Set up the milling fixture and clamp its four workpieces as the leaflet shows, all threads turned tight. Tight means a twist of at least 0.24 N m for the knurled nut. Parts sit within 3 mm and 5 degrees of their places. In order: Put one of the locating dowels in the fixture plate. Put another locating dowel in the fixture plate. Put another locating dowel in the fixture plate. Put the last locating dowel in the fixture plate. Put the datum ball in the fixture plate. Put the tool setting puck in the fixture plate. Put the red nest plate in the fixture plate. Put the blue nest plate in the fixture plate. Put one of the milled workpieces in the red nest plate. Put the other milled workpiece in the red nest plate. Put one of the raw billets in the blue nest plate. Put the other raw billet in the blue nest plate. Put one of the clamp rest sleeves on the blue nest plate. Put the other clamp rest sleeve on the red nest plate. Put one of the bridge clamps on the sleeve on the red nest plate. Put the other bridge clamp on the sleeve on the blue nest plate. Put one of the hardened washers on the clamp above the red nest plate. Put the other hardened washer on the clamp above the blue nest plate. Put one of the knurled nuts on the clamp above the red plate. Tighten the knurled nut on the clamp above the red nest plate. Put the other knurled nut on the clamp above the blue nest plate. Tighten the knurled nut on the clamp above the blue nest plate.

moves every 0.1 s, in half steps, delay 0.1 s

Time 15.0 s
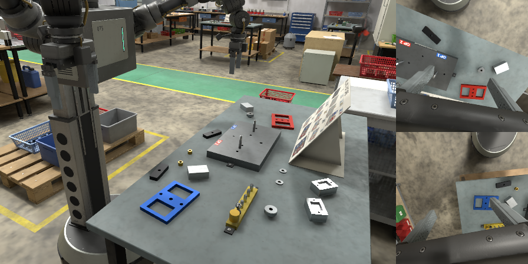C526 R432556410500600500535500594110e372469425 L545576572500600500535500594110e508492620

hold
B505500505
B516500516
B532501532
R514502500 L510506502 B547502547
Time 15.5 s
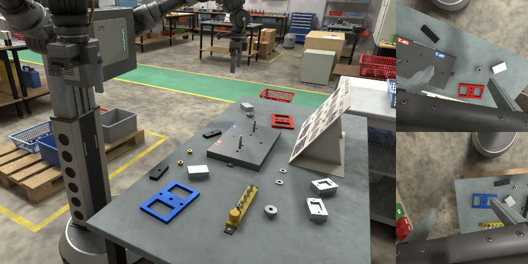C526 R442556410501600500531500595110e384469422 L548574577501600500531500595110e511492623

B556503556
B559503558
B556503555
B548502547
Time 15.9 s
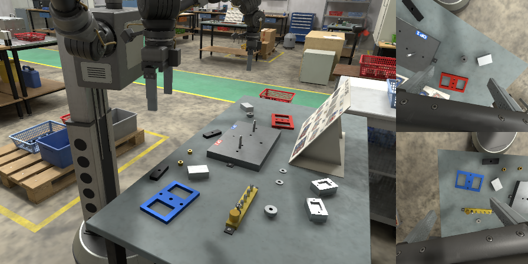C526 R492557415499600500515500599110e429469418 L569576597499600500515500599110e521492637

B535501535
B520501520
B507500513
R488498496 L492494496 B500500519
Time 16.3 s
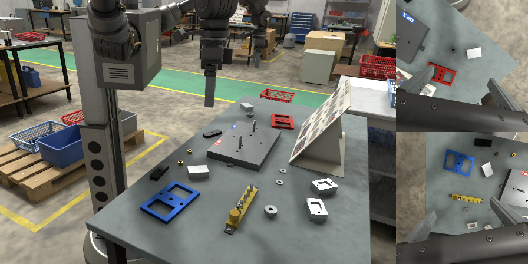C526 R511557420499600500508500600110e449468418 L574576607499600500508500600110e525492643

R490498498 B499500531
R498498504 B499500535
B500500524
hold
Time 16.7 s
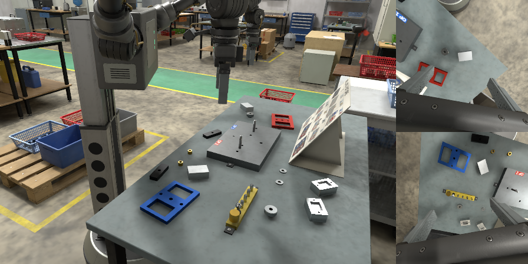C526 R520556428500600500499500600110e459469421 L568575620500600500500500600110e516492651

R498502494
R494502490
L496496494
hold
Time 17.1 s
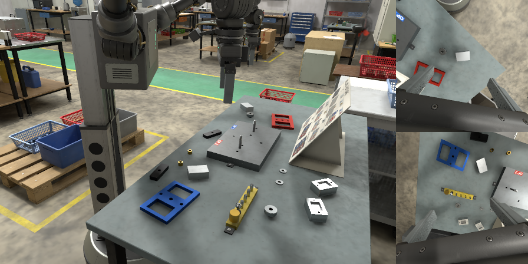C526 R520556427500600500499500600110e459469421 L568575619500600500500500600110e517492651

hold
hold
hold
hold
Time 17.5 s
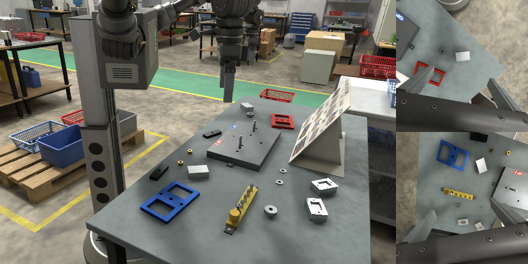C526 R520556428500600500499500600110e459469421 L568576620500600500500500600110e517492651

hold
hold
R500500500
R498500496502502498500
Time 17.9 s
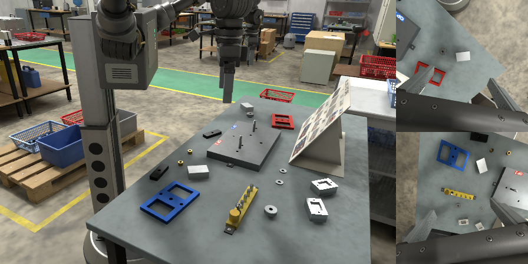C526 R520556427500600500499500600110e459469421 L568576619500600500500500600110e517492651

R494500488
R488502482504504496500
R486502476506506494500
R484506474508506494500e464516478
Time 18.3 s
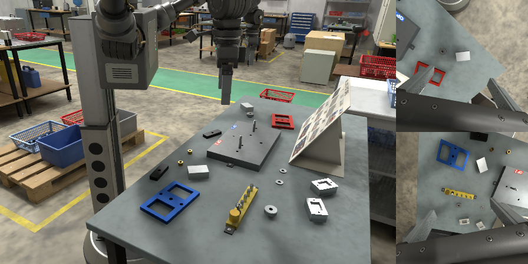C526 R518557424503600503502497600110e454471417 L568576619500600500500500600110e517492651

R482508470510506492500e460518478
R478512468512508492500
R478518468512508490500
R476524470514508490500
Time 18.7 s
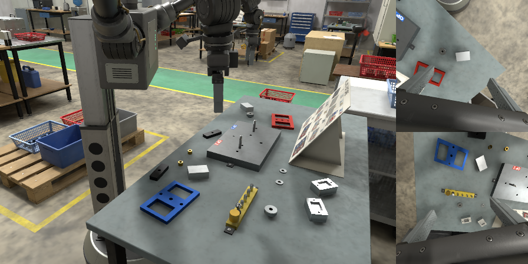C526 R514559418509599511507489599110e445477411 L568576619500600500500500600110e517492651

R476532472516506490500
R478538478518506490500
R482546484520504490500
R488552492522502490500
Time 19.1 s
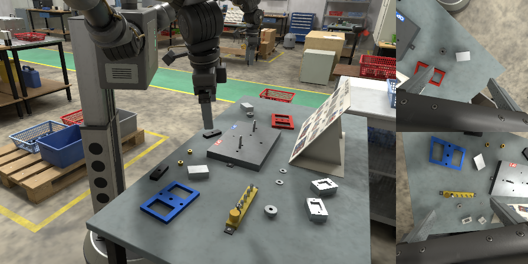C526 R510565414516596521510477597110e437486405 L568576619500600500500500600110e517492651

R494558502524500488500
R502562512524496488500e478588464
R510564524522492488500e490596466
R518566536522490488500e504598470
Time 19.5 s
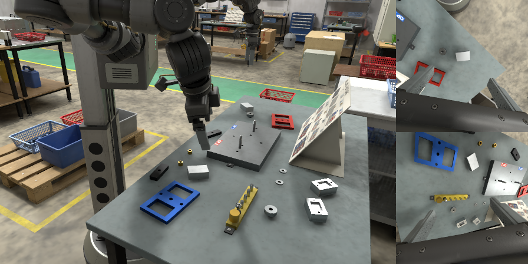C526 R509577414523590537506461592110e431501398 L568575619500600500500500600110e517492651

R528564548522486488500e518594476
R536558560522482488500e530588480
R542554570520478488500e542584484
R546546576516476488500e554578490
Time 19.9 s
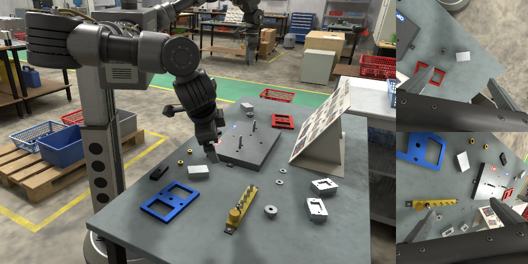C526 R517591427525580555490446583110e436525392 L568576619500600500500500600110e517492651

R552540582514474488500e568568496
R554530586510472488500
R552522586506470486500e578544504
R550514588504468486500e582536510
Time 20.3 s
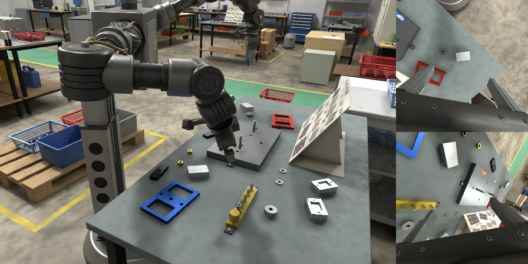C526 R527598444519573565469441575110e451537392 L568576619500600500500500600110e517492651

R550508584500466486500e586516516
R548502576496466486500e588494520
R544496566490466486500e590480520
R538496552484466486500e584472524
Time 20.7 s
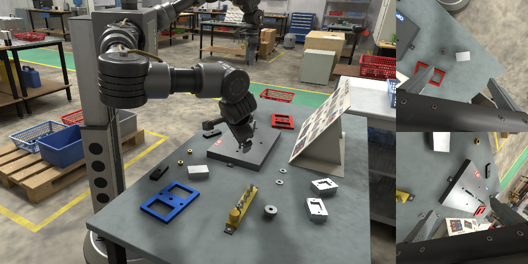C526 R537599459511573568447447566110e469537395 L568575619500600500500500600110e517492651

R530504526476466486500e574468524
R526504498468466484500e562458526
R522504474462464486500e558450528
R518500456458464486500e548448528
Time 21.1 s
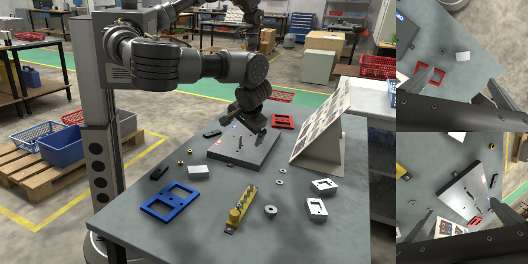C526 R542600460504585553426466559110e482529401 L568576619500600500500500600110e517492651

R516494446458466488500e542446530
R512486442458468490500e532446526
R512478440460470494500e530448526
R510474442464474496500e524452524
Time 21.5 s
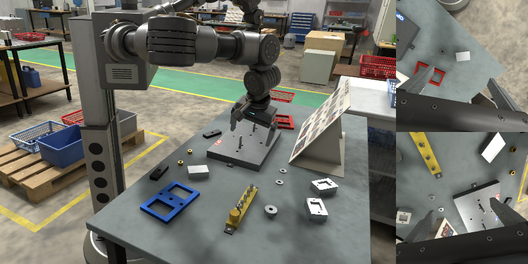C526 R545597449501596528412488546110e489519406 L568575619500600500500500600110e517492651

R508472444468478498500e518456522
R504472448470482498500e514462520
R504474456474484498500e508464516
R502476464480488500500
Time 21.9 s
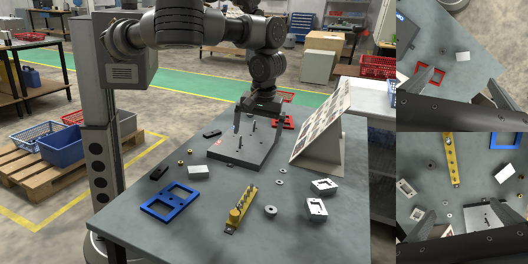C526 R547592439500600507406498535110e492511410 L568576619500600500500500600110e517492651

R502480474486490500500
R500488484490494500500
R500496492
R500498498
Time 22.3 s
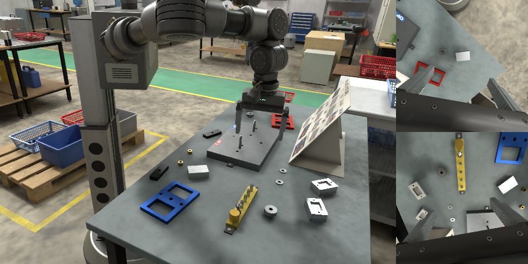C526 R547589435500600500405500531110e492508411 L568576619500600500500500600110e517492651

hold
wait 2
R498510500500500500460
R498524500500500500460
R500546500500500500460
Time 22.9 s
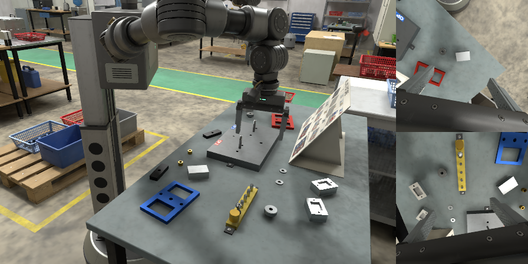C526 R547590435500600500405500531102e493509411 L568576619500600500500500600110e517492651

R500566500500500500460
R500586500500500500460e514534500
R500594500500500500460
R500594500
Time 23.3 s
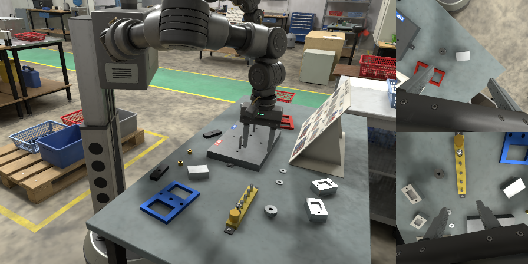C526 R547604435500600500405500531044e496516411 L568576619500600500500500600110e517492651

R500588500
R500574500
R498560500e506544498
R500540502e502536496
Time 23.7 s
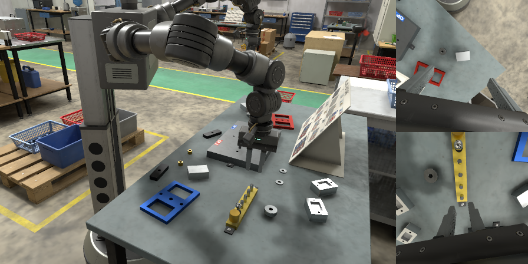C526 R547621435500600500405500531026e498525412 L568576619500600500500500600110e517492651

R498526500e502520500
R500510500e500504500
Re500504500
hold
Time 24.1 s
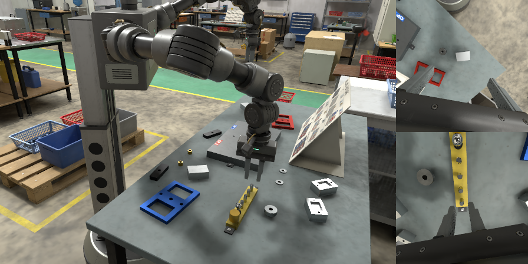C526 R547626435500600500405500531026e499528412 L568576619500600500500500600110e516492651

hold
hold
R500512500
R500526500
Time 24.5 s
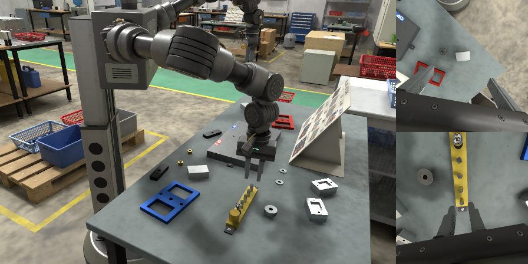C526 R547626435500600500405500531026e499528412 L568576619500600500500500600110e517492651

R500538500
R500540500
R500534500
R500522500
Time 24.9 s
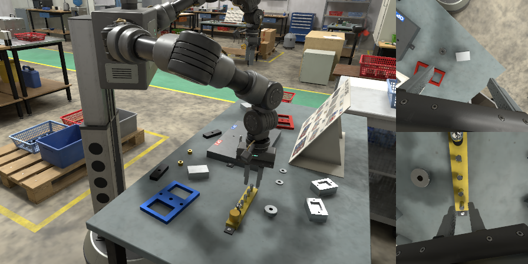C526 R547634435500600500405500531026e500533413 L568576619500600500500500600110e517492651

R500510500
hold
hold
R500500500500500500474
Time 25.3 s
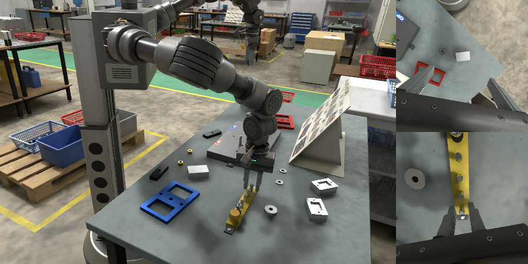C526 R547636435500600500405500531026e501533413 L568576619500600500500500600110e517492651

hold
hold
hold
hold
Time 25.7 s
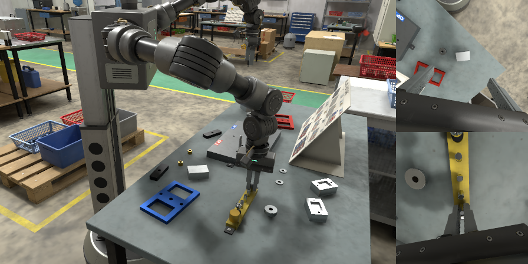C526 R547636435500600500405500531009e501533413 L568576619500600500500500600110e517492651

hold
R498488500
R498472500
R500454500
R500438502
R500422504e490458496
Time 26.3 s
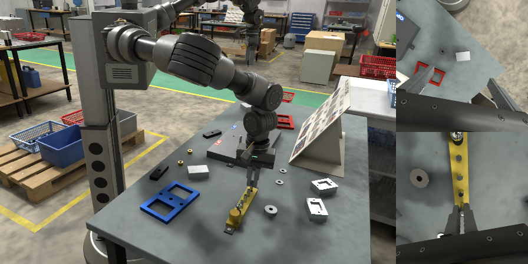C526 R547629435500600500405500531009e499529411 L568576619500600500500500600110e517492651

R502414510e492448500
R508418530
R512430554
R518454582
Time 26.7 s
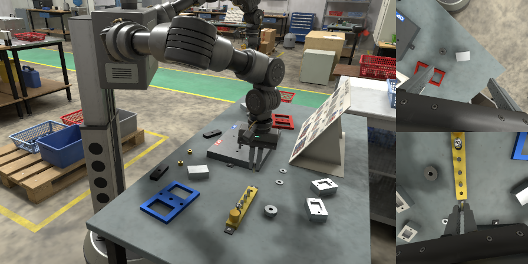C526 R548613439500600500405500531009e499520413 L568576619500600500500500600110e517492651

R522480598
R523496608
R523498610
R523498610e558494568
